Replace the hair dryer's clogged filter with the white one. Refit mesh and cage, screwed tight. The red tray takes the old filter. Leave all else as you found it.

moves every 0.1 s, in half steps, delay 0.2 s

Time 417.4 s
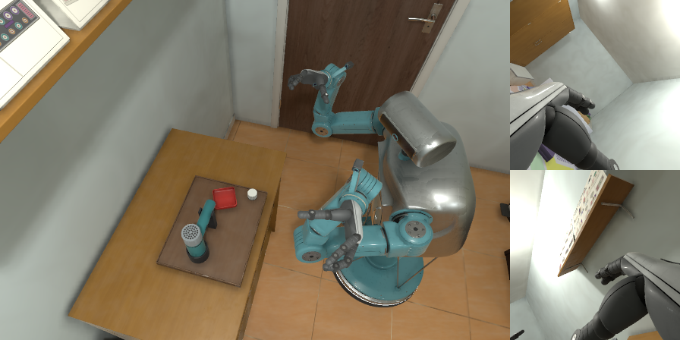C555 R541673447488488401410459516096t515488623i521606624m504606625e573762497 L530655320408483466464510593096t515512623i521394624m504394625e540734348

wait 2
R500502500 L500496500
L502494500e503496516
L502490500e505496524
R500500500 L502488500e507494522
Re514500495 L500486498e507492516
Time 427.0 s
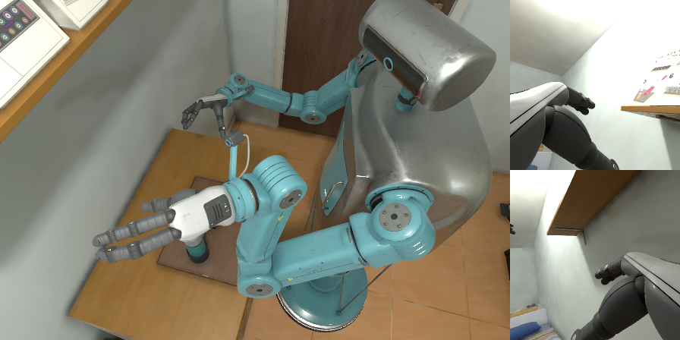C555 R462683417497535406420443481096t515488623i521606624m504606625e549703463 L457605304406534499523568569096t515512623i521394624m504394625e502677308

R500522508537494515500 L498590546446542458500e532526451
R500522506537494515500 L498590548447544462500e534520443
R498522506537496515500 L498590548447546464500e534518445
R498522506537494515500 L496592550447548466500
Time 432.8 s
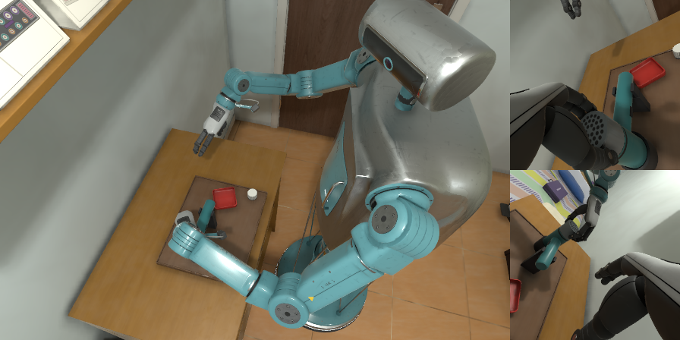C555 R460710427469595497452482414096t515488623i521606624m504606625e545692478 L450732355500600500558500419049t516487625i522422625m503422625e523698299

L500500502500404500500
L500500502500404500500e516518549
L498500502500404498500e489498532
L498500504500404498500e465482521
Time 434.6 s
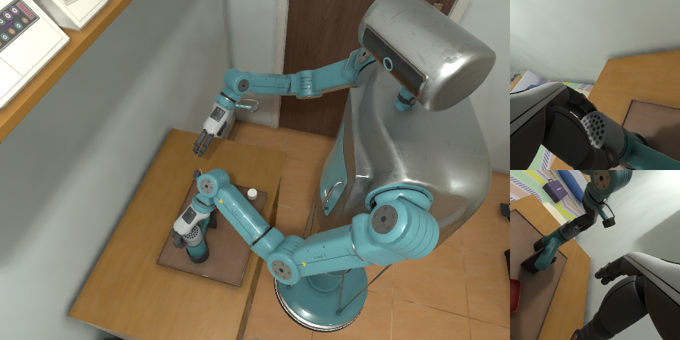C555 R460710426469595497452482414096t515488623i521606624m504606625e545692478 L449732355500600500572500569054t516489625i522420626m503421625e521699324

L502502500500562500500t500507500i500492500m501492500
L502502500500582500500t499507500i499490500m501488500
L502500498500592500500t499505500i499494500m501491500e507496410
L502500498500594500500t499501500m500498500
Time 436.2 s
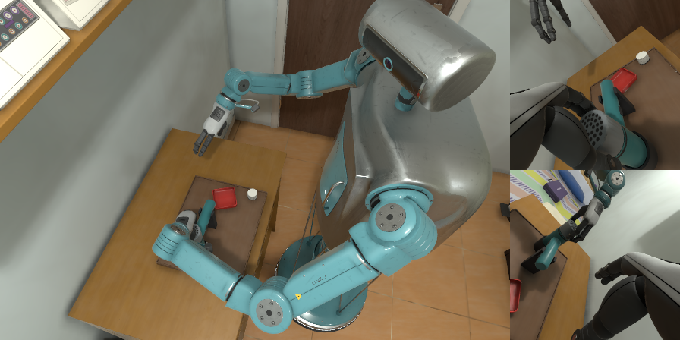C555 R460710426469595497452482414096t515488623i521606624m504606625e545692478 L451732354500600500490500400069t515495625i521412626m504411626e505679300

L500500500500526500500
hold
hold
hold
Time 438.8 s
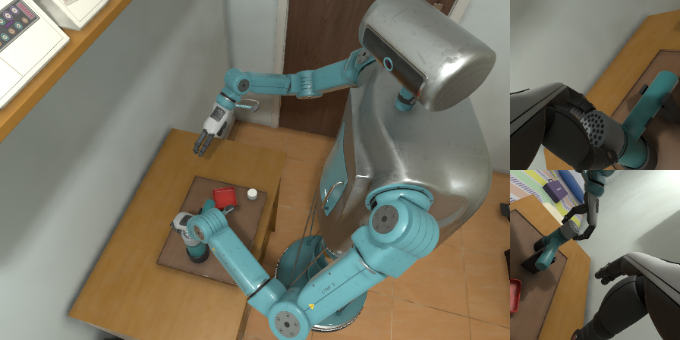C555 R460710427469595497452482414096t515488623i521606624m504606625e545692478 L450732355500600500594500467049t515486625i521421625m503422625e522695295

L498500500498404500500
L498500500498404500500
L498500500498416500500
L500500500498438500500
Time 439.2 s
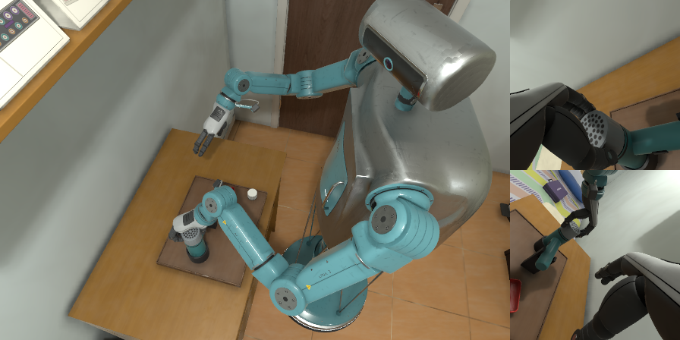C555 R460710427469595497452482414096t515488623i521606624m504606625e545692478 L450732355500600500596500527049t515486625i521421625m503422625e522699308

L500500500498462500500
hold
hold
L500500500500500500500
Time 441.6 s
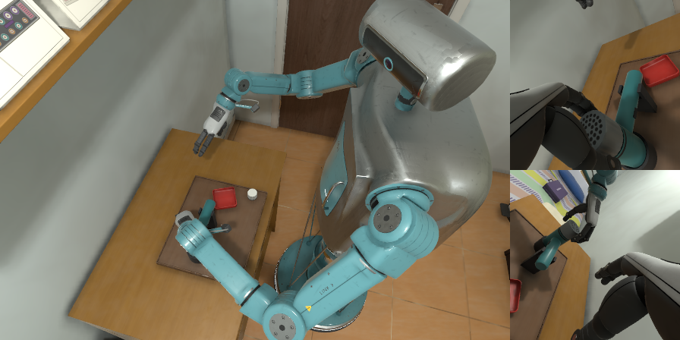C555 R460710426469595497452482414096t515488623i521606624m504606625e545692478 L451732355500600499549499413069t515495624i521411625m504412625e517687288

L500498500502594500500
L500498500502582500500
L500498500500562500500
L500500498498538500500
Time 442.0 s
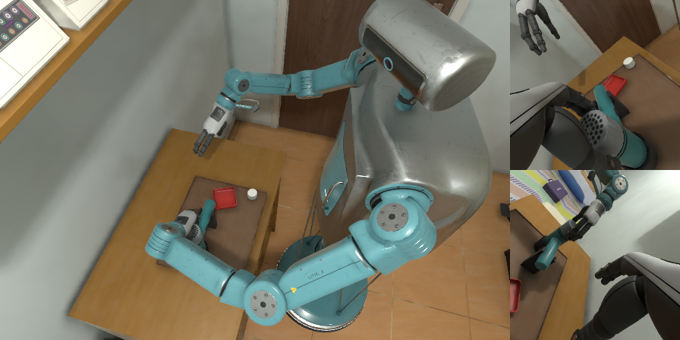C555 R460710427469595497452482414096t515488623i521606624m504606625e545692478 L451732354500600501476501403069t515495624i521411625m504412625e504678301

L500500498500516500500
hold
hold
hold
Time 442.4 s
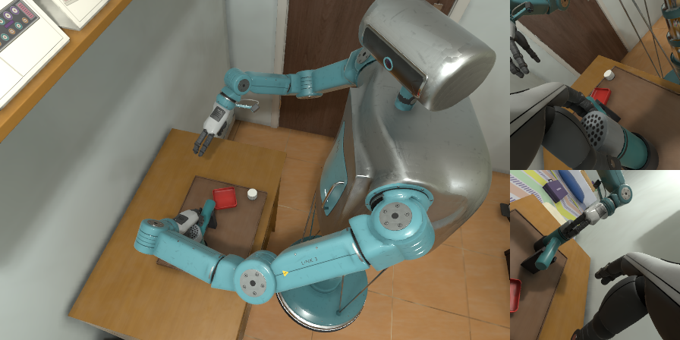C555 R460710427469595497452482414096t515488623i521606624m504606625e545692478 L451731354500600501460501408069t515495624i521411625m504412625e501675306

Lt500493500i500505500m500506500
Lt500488500i500511500m500511500
Lt500487500i500512500m500512500
Lt500489500i500512500m500512500
Lt500494500i500503500m500501500
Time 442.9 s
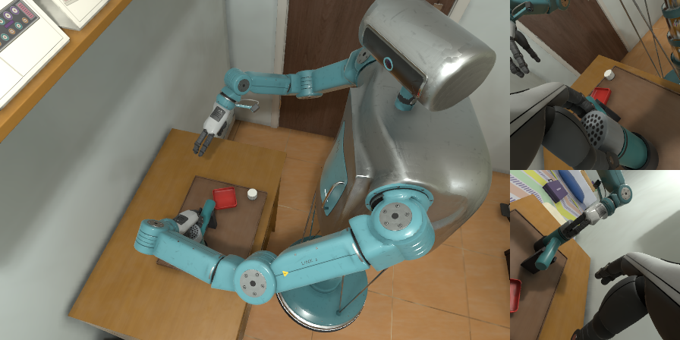C555 R460710427469595497452482414096t515488623i521606624m504606625e545692478 L451731354500600500460501408053t515487624i521419626m504420625e501675306

Lt501477496i500513498m500506498
Lt503461489i500523494m500511496
Lt504457487i499526494m501514496
L500500502500492500500t504457486i499529493m501517496
L500500502500476500500t504457486
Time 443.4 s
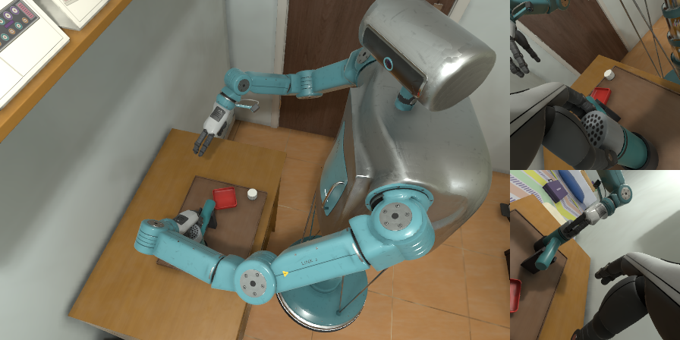C555 R460710426469595497452482414096t515488623i521606624m504606625e545692478 L451732354500600500460500408050t515485624i522421625m504420625e501675306

L500500502500452500500
L500500502500428500500
L500502502500412500500
L500502502500406500500
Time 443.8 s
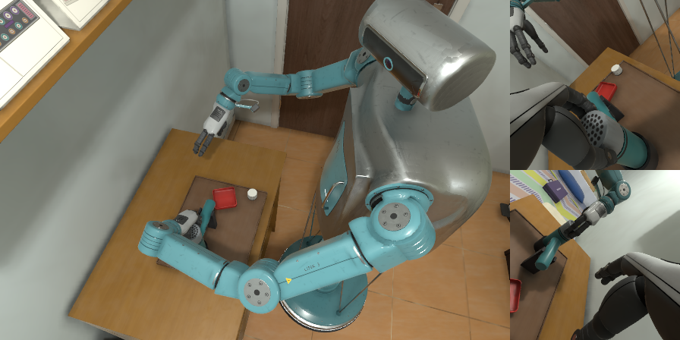C555 R460710426469595497452482414096t515488623i521606624m504606625e545692478 L450731354500600500485500401050t515485624i522421625m504421625e507680297

L500502502500404500500
L498502502500404500500
L498502502502404500500
L498502502502404500500
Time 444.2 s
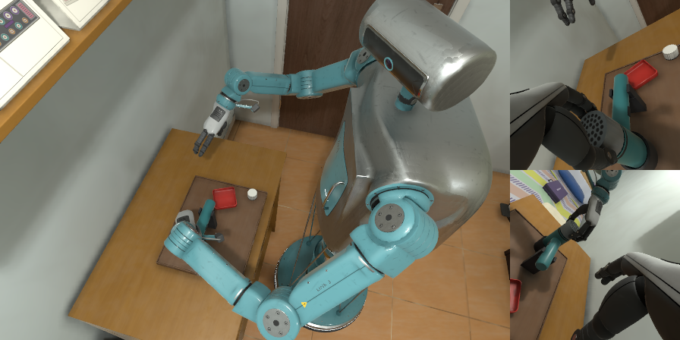C555 R460710426469595497452482414096t515488623i521606624m504606625e545692478 L451731355500600499551499414049t515485625i522421625m504421625e516686287

L498500502500404500500
L496500500500404500500t505457485
L496498500500402500500
L496496500498402500500
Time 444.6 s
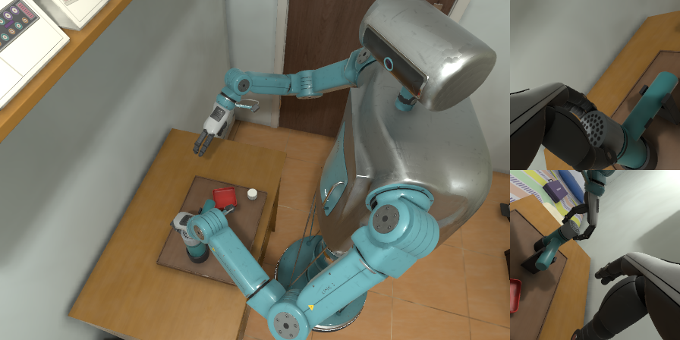C555 R460710426469595497452482414096t515488623i521606624m504606625e545692478 L450731355500600500594500467049t515485625i522421625m504421625e521694294

L496496500498404500500
L498494500498406500500
L500492500498418500500
L500494500498438500500
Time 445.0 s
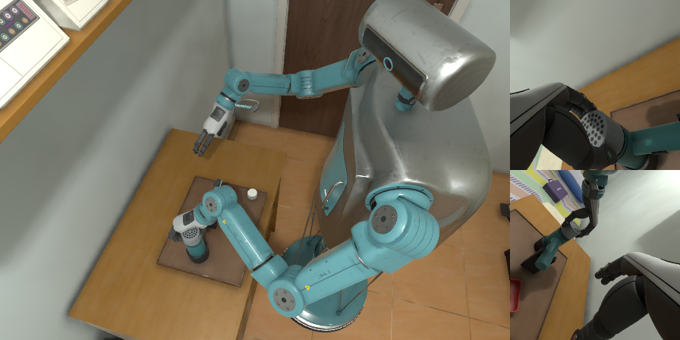C555 R460710427469595497452482414096t515488623i521606624m504606625e545692478 L450731355500600500596500527049t515485624i522421626m504421625e521698307

L500500500500462498500
L500500500500484498500
hold
hold
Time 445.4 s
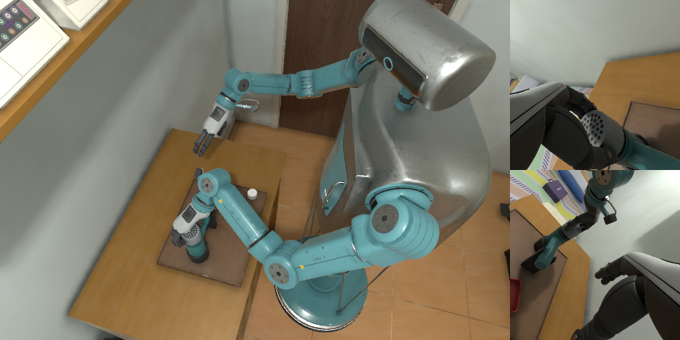C555 R460710427469595497452482414096t515488623i521606624m504606625e545692478 L449730355500600501572500569049t516485624i522421626m504421625e519697322

hold
R500498496498504498500t500505501i500495501m500494500 L500492502
R498494490494510496500t500511501i500489501m500489500 L500482500
R495490478490518494500t500511501i500488501m500488500 L500462500500502500500
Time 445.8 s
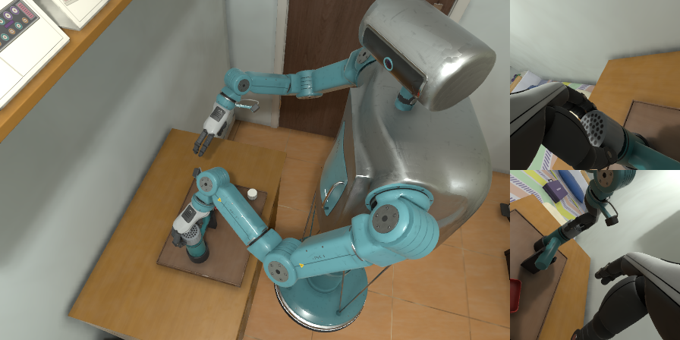C555 R460709426470595497451482415096t515489623i521604625m504605625e545692478 L449729355500600500572500569049t516485624i522421626m504421625e518697322

R493490462486524491500t500512500i500488500m500488500 L500446496498508502500e484486489
R490490444484528491500t500505501i500498500m500498500 L502440490496522504500e485488469
R489492428482530491500t501519500i500489500m500494499 L503444480492538504500
R487496412482532491500t500503500i500498500m500497500 L505454464490554506500
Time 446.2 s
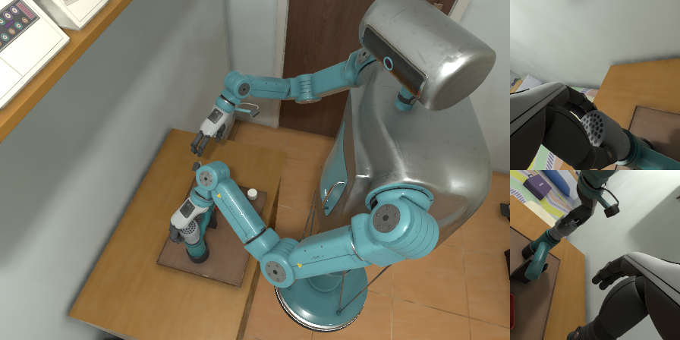C555 R459708419475596492436477426073t515503625i521590626m504592625e543695472 L450719354498600499577502563049t516485624i523421626m503420626e516695319

R484498405482532491500t500513499i500491500m500494500 L506464450488564510500
R484502399482530489500t499494500i500503500m500499501e477514423 L508476434488568510500
R484506397482528489500e470498439 L509482422488568510500t505458485i497529492
R484510395484528489500t500493500m500501500e464484451 L511486414486568511500
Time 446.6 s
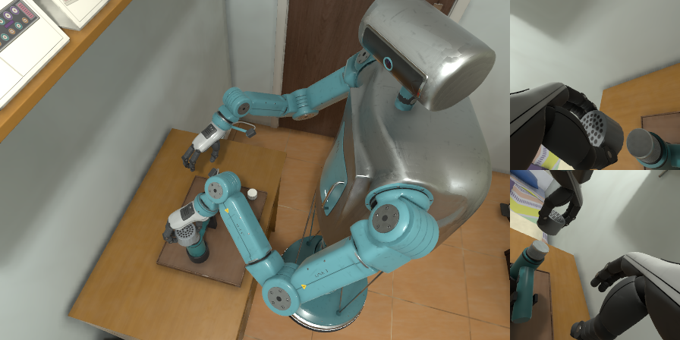C555 R456707399480597484420475446058t515513625i521584626m504587625e538699456 L450711344490599493597512523049t516485624i523421626m503420626e519695298

R484514397483528487500e460476453 L511490410486568509500
R484520401483530485500e466480441 L511494408486570507500
R485524407483530483500e477488425 L509498408486570505500
R487530414483530481500e481486427 L509504414486570503500t502458486m502517495
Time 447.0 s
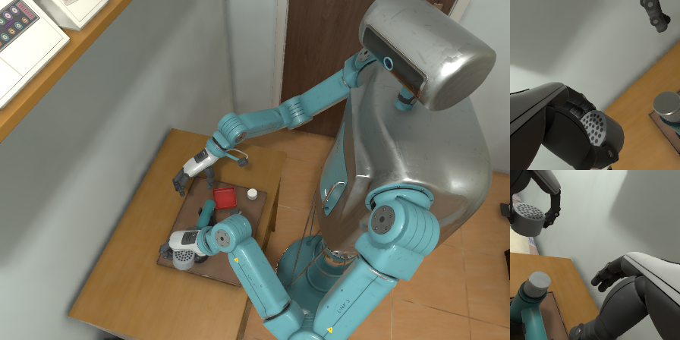C555 R453710376486596477408478468067t515506625i521588626m504588625e530695444 L452709325479597490594518471049t518485624i521421625m503421626e532684268

R489536424485530481500e480480441 L507506420486568503500
R490544440485528483500e482480457 L504510434488564502500
R492552454487526486500e487482468 L502512446490560502500
R495558470490520490500e489486482 L501510466492546502500t501457485
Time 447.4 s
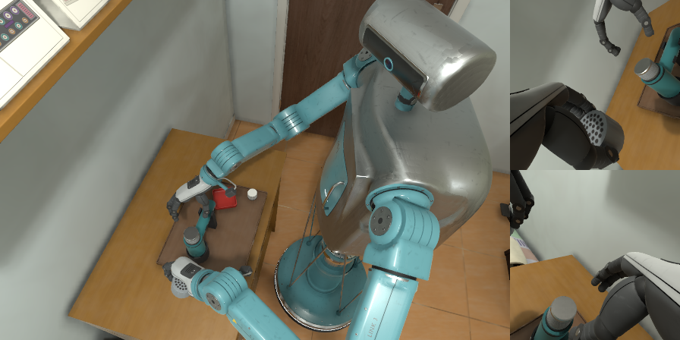C555 R451718359493595468401490490067t515506625i521588626m504588625e526691431 L454710309472596493568514428049t518485624i521421625m503421625e541665252

R497558484494512494500e492490494 L501508482496530502500
R498544496496506496500e494492502 L502504494498516500500
R500526500e494496504 L500502498
R500510500 Lt501458485
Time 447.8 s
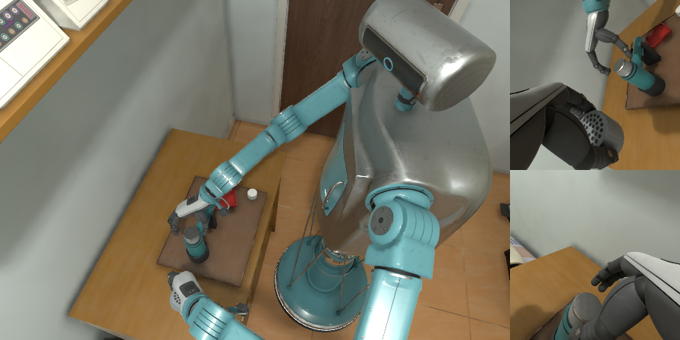C555 R450729355495593464400495501067t515506625i521588626m504588625e524689428 L454712304469595496548512413049t517485624i521421625m503421625e541662250

L500500500
hold
hold
Rt500502500i500499500m500497500
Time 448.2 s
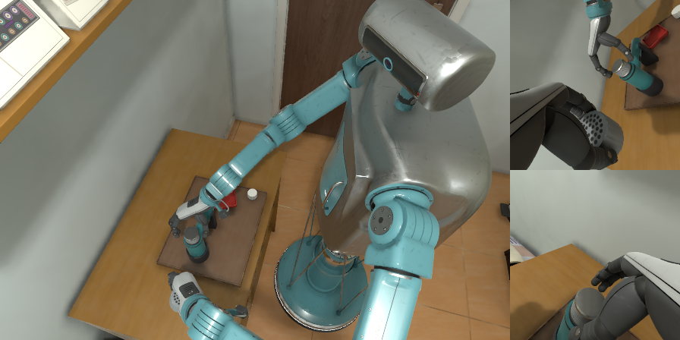C555 R450731355495593464400495501067t515506625i521588626m504588625e524688429 L454712304469595496547512413049t515485624i521421625m503421625e541662250

Rt500507500i500493500m500492500
Rt500511500i500489500m500488500
Rt500511500i500489500m500488500
Rt500510500i500489500m500488500
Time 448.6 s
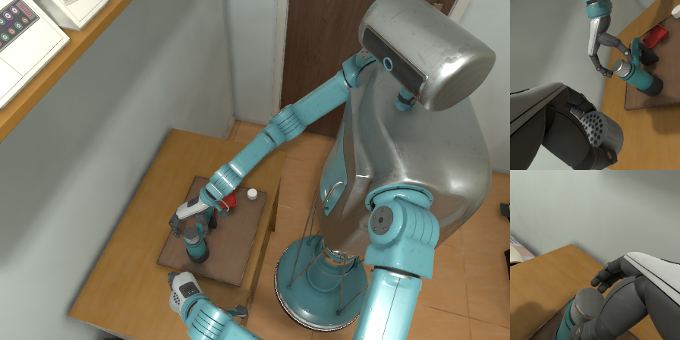C555 R450731355495593464400495501056t515511625i521583626m504581625e524688429 L454712304469595496548512413049t515485624i521421625m503421625e541662250

Rt500509500i500487500m500489500
Rt500506500i500494500m500499500
Rt500502499i500498499m500500499
Rt500509498i500497498m500499498
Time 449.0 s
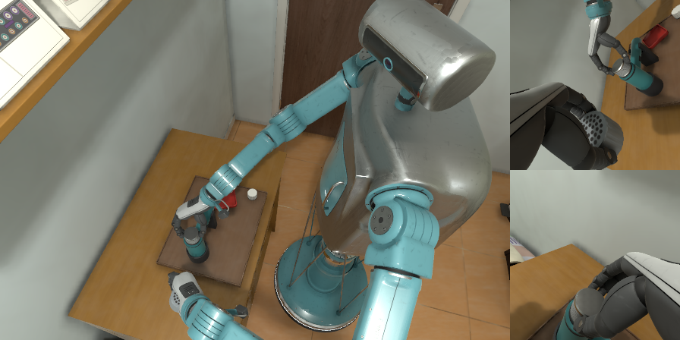C555 R450731355495593464400495501040t515517625i521572626m504572626e524688429 L454712304469595496548512413049t515485624i521421625m503421625e541662250

Rt501513497i500493498m500496498
Ri499492499
R500492500t501513497i499491498m500494499
R500480500t501513498i499490498e488486510
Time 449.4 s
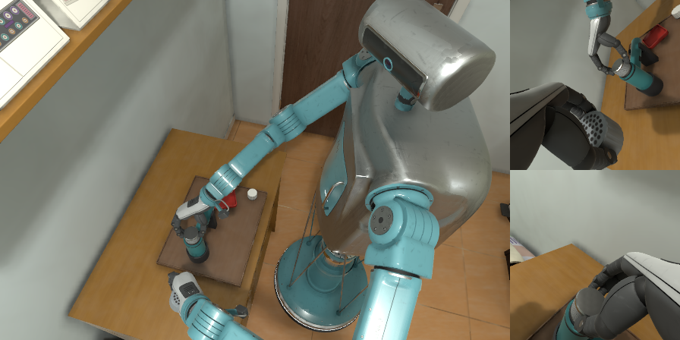C555 R450731355495593464400495501039t515519624i521573625m504573625e524688429 L454712304470595496548512413049t515485624i521421625m503421625e541662250

R500460500e475472519
R500444500e467460525
R508436502e467456531
R520442503498498502500e477466533
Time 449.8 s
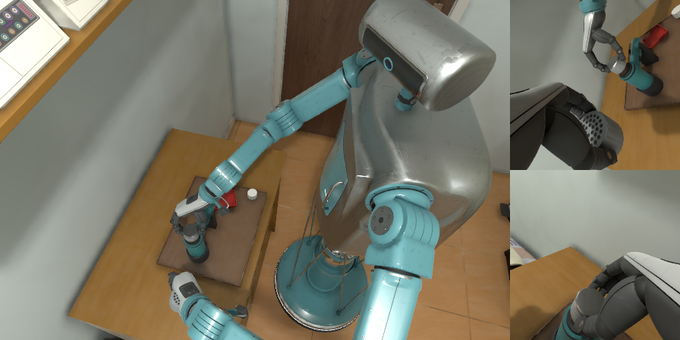C555 R450723355495593464400495501039t515518624i521572625m504572625e519683432 L454712304470595496548512413049t515485624i521421625m503421625e541662250

R542474502498494502500e499498536
R560512504498492502500e517526535
R566548506498494502500e531544533
R564570506498494502500e539548527
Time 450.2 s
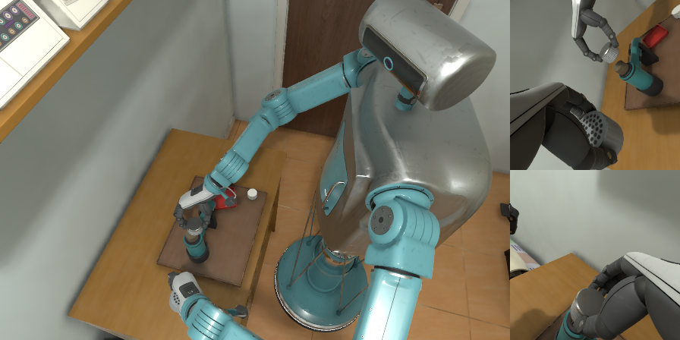C555 R458717355494593463400493498039t515518624i521572625m504572625e518682440 L454712304470595496548512413049t515485624i521421625m503421625e541662250

R562584504500494500500e541546519 L500500500
R556590502e538542513
R546594502502496498500 Lt502457486m503518495
R540596503502494496500
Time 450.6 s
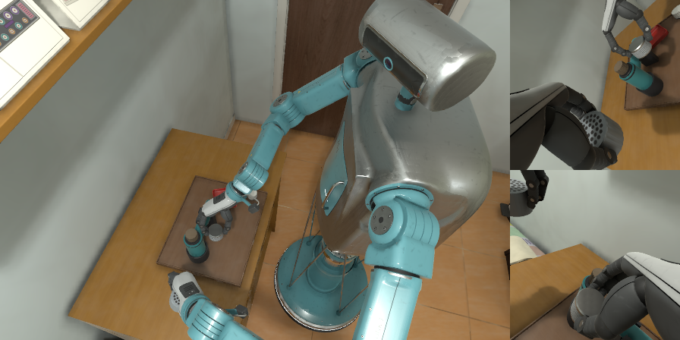C555 R470731356495592462400492495039t515518624i521572625m504572625e525689444 L454712304469595496548512413049t515485624i521421625m503421625e541662250

R532598503502496496500
R526598503502496498500
R518588501e523518483
R510570500
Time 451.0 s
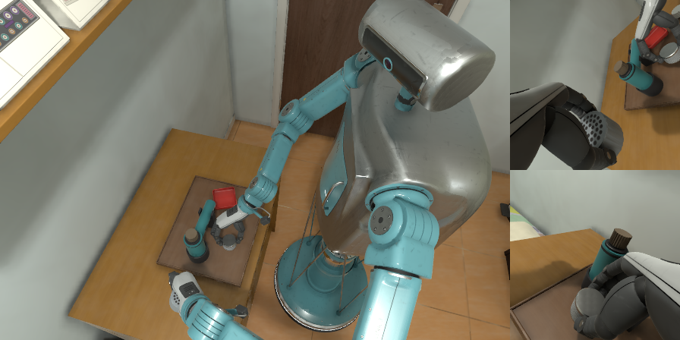C555 R478752357498593463401494492039t515518624i521572625m504572625e532697444 L454712304469595496548512413049t514485624i521422625m504421625e541662250

R504544500500500498500
R502522502
R500506500500500500500
R500502500
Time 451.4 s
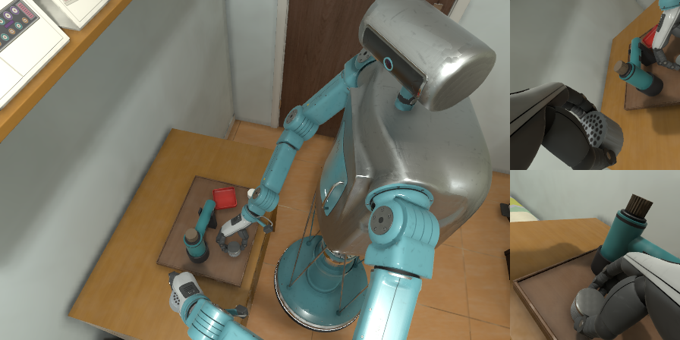C555 R480765357499593464401495490039t515518624i521572625m504572625e537701440 L454712304469595496548512413049t514485624i521422625m504421625e541662250

hold
hold
Rt500507499i500496499m500498499
R498498500t499500500i500499500m500499500 Lt505457486i498528493m502517495
Rt500499500i500501500m500501500
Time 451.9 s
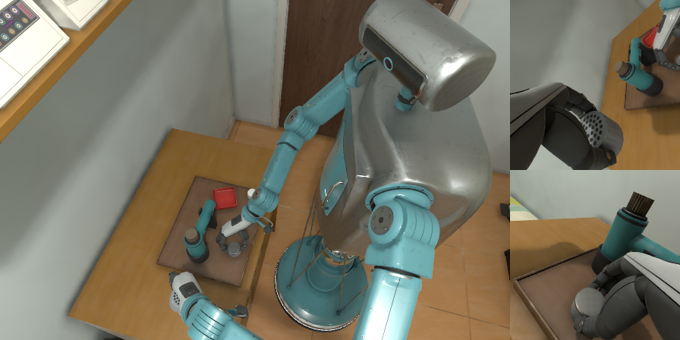C555 R480766357499593464401495490039t515518624i521572625m504572625e537701440 L454712304470595496548512413049t514485624i521422625m504421625e541662250

R500496500t500499500i500502500m500502500
R500490500t500499500i500503500m500503500
R500480500t500498500i500503500m500503500
R498456500t500492500i500508500m500509500
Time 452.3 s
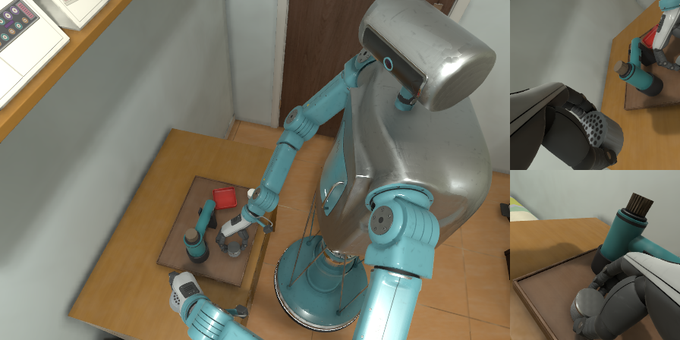C555 R480765357499593464401495490043t515516624i521575625m504574625e537701440 L454712304470595496548512413049t514485624i521422625m504421625e541662250

R496430498500502502500t500493500i500509500m500509500
R490412498t500495500i500507500e475478521
R484402497498504502500e469472517
R476400497498504502500e466470509
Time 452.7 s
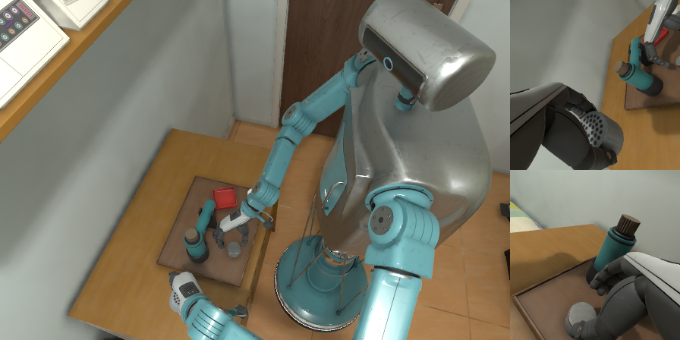C555 R479751357497593464401494491058t515509624i521583625m504583625e533698444 L454712304469595496548512413049t514485624i521422625m504421625e541662250

R468402495498504502500e466470499
R456406492498504502500m501501500e462464489
R444416492498506500500e459458481
R430432493500508498500
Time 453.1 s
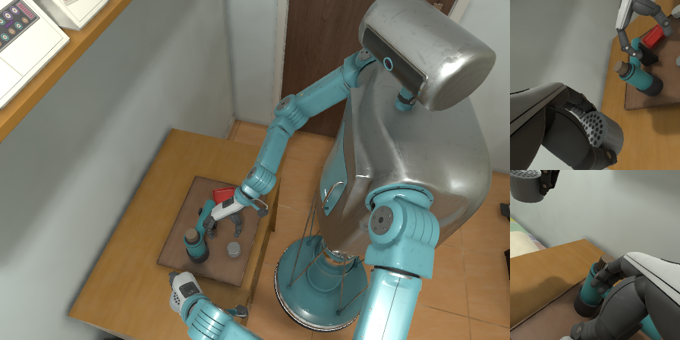C555 R473733356495593462400492494060t515509624i521584625m504584625e528693445 L454712304470595496548512413049t514485624i521422625m504421625e541662250

R420454493502508498500 Lt505457486
R422490497502506498500
R432522499502504498500e479470467
R454544500e481472479
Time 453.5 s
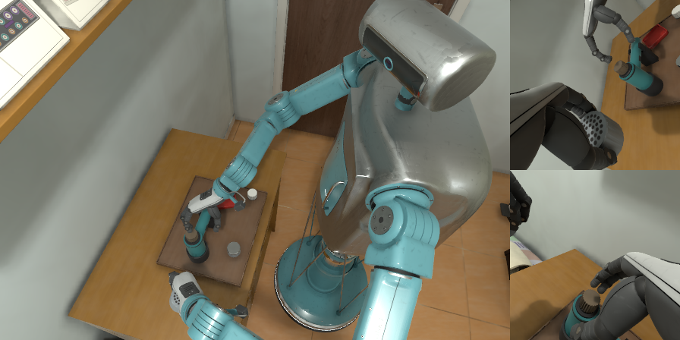C555 R456721354495593463400494500060t515509624i521584625m505584625e519683437 L454712303469595496548512413049t515485624i521422625m504421625e541662250

R476552501500502500500e488480488
R492544502e494490494
R498526502e496494498
R502512502
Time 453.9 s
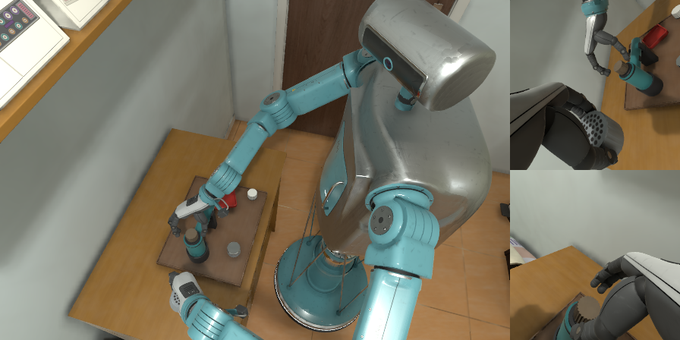C555 R449730355495593464400495501060t515509624i521584625m505584625e516678433 L454712304470595496548512413049t516485624i521422625m504421625e541662250

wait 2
R500500500
Rt500503500i500497500m500497500
Rt500508500i500492500m500492500
Rt500512500i500488500m500488500
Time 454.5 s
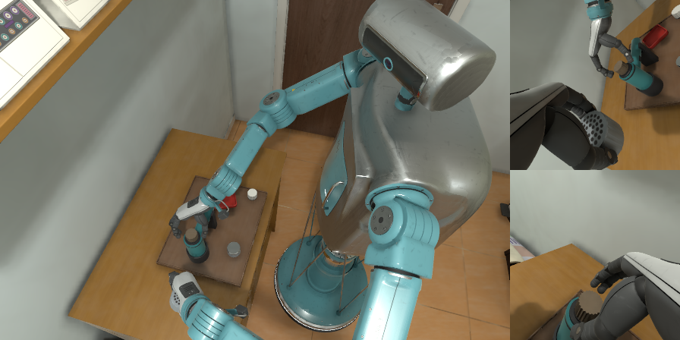C555 R450732355495593464400495501060t515509624i521584625m505584625e516678434 L454712304469595496548512413049t516485624i521422625m504421625e541662250

Rt500511500i500488500m500488500
Rt500511500i500488500m500488500
Rt500510500i500489500m500488500
Rt500503500i500499500m500495500
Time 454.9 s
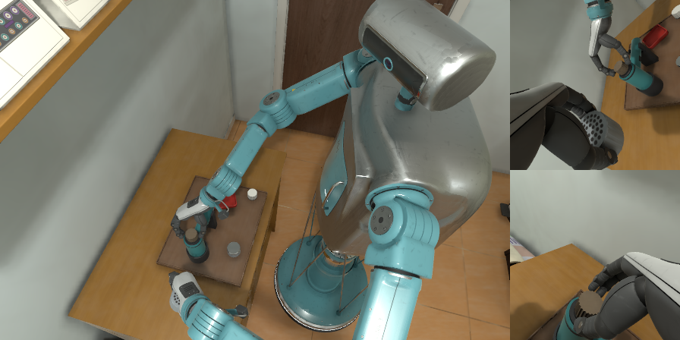C555 R450732355495593464400495501036t515520625i521572625m505572625e516678434 L454712304469595496548512413049t516485624i521422625m504421625e541662250

Rt500503499i500498499m500501499
Rt501509497i499496498m500500498
Rt501514497i499491498m500498499
Rt501513497m500496499
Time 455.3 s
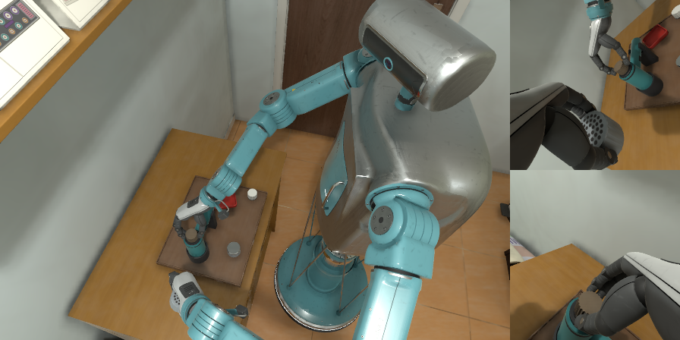C555 R450731355495593464400495501032t515521625i521569626m504568625e516678434 L454712304469595496548512413049t516485624i521422625m504421625e541662250

R500492500i500490498m500495499
R500482500t500512497e490484506
R502464504500502500500
R506450510500504500500
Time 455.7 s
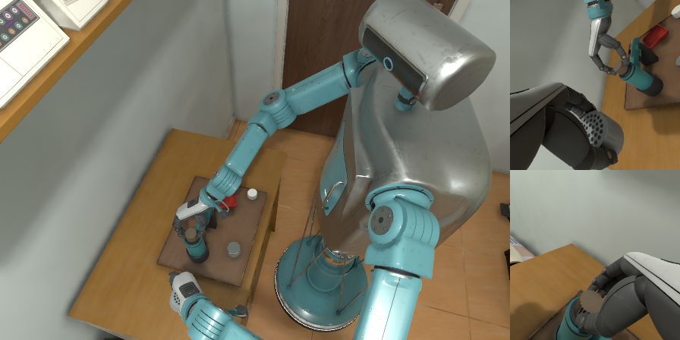C555 R450730355495593464400495501030t515523624i521568626m504568625e515677434 L454712304469595496548512413049t516485624i521422625m504421625e541662250

R517450527500510502500
R528464547498514504500
R538492567496516504500
R545516578496518504500e527524577
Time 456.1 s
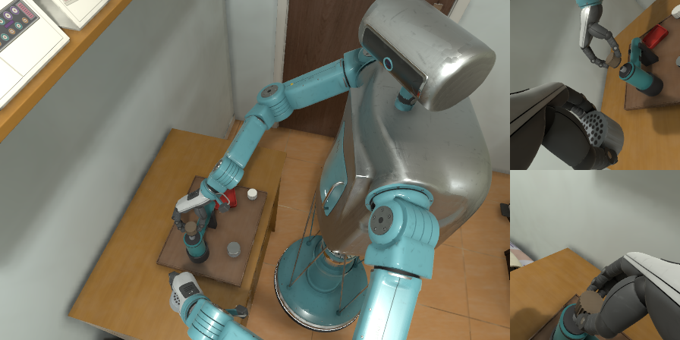C555 R452721359491593464400493507030t515523624i522568626m504568625e514675442 L454712303469595496548512413049t516485624i521422625m504421625e541662250

R545530582498516502500
R545538580498514502500
R541546579500512500500
R537550579500512498500e542520560
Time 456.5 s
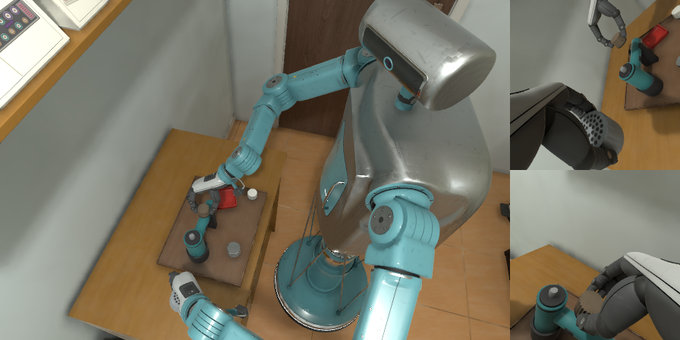C555 R461724375484592463402491519030t515523624i522568626m504567625e522681459 L454712304469595496548512413049t516485624i521422625m504421625e541662250

R533556577500512498500e542516556
R531560573502512496500
R523566569502512496500t502513498
R514568566502514496500
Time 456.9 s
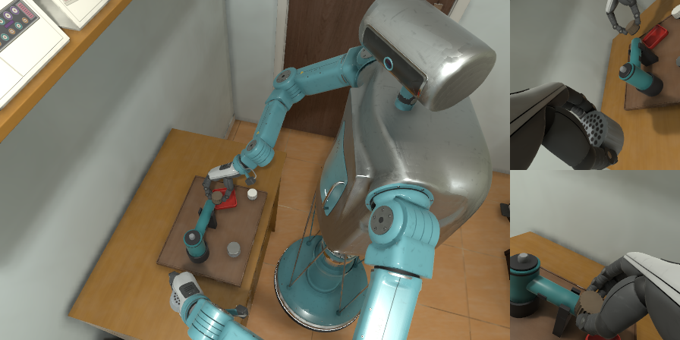C555 R469735392482592464404491528030t515523624i522568626m504567625e531686471 L454712304470595496548512413049t516485624i521422625m504421625e541662250

R504572558502514496500e527514513
R494572544502512496500e516514501
R489556528502508496500e508514492
R489538514500506498500e504510490
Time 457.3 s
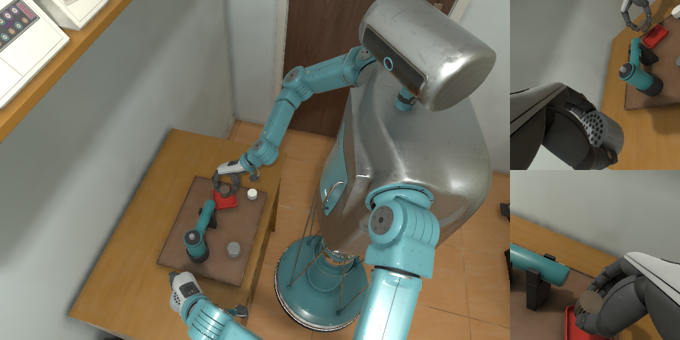C555 R471750405481593467407494537030t515523624i522568626m504567625e537689474 L454712304469595496548512413049t516485624i521422625m504421625e541662250

R492518506
hold
hold
hold
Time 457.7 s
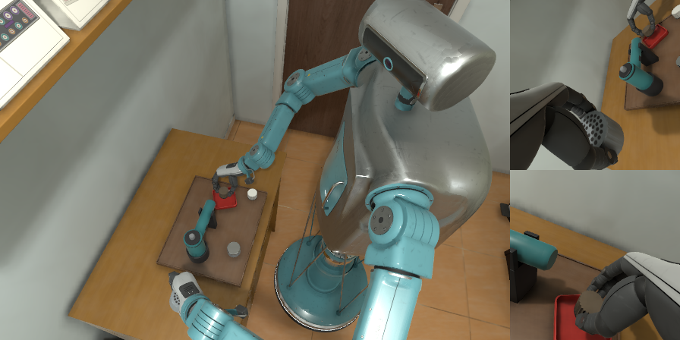C555 R469757408481593468408495540030t516523624i522568626m504567625e538690473 L454712304469595496548512413049t516485624i521422625m504421625e541662250

R500506500502500502500
R502514498
R504522498502500502500
R504528498504500500500
R502528500
